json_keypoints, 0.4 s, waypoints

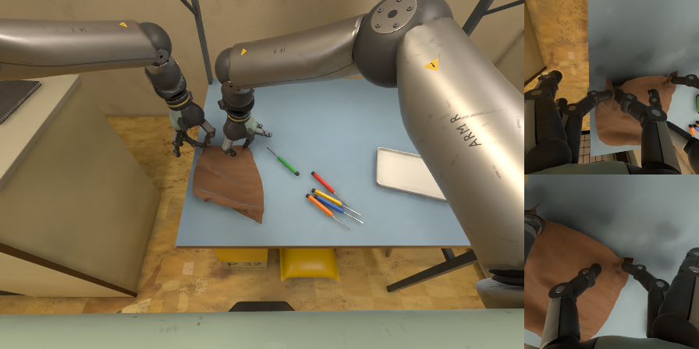R 616 65 19, 11 7 -99, 65 -76 2, 29, tips 0 -25 145, 23 102 130, 0 22 147, -23 102 129. L 618 177 39, -5 -18 -98, 3 -98 18, 0, tips 0 11 143, 23 -77 145, 0 -6 142, -23 -78 145. Base. Camera 127 1 578, 57 -1 -82, -1 -100 0
{"right": {"points": [602.5, 56.6, 138.1, 600.3, 83.5, 18.6, 632.2, 46.1, 19.8], "thumb": [0.0, -24.5, 145.3], "index": [23.0, 102.3, 129.5], "middle": [0.0, 22.4, 146.8], "ring": [-23.0, 102.3, 129.3]}, "left": {"points": [623.7, 199.4, 156.5, 618.2, 167.4, 40.6, 617.5, 187.0, 36.9], "thumb": [0.0, 11.4, 142.9], "index": [23.0, -77.2, 144.9], "middle": [0.0, -5.6, 142.5], "ring": [-23.0, -77.8, 145.2]}, "base": [0.0, 0.0, 0.000]}

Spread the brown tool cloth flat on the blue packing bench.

{"right": {"points": [599.5, 61.2, 134.9, 603.1, 81.3, 15.5, 624.5, 56.2, 16.5], "thumb": [0.0, -17.2, 145.2], "index": [23.0, 102.1, 129.6], "middle": [0.0, 12.7, 146.9], "ring": [-23.0, 102.3, 129.4]}, "left": {"points": [624.1, 199.4, 156.2, 618.6, 167.4, 40.3, 617.9, 187.1, 36.6], "thumb": [0.0, -10.4, 131.2], "index": [23.0, -77.7, 144.9], "middle": [0.0, 22.0, 124.8], "ring": [-23.0, -78.0, 145.3]}, "base": [-0.1, -0.1, 0.000]}
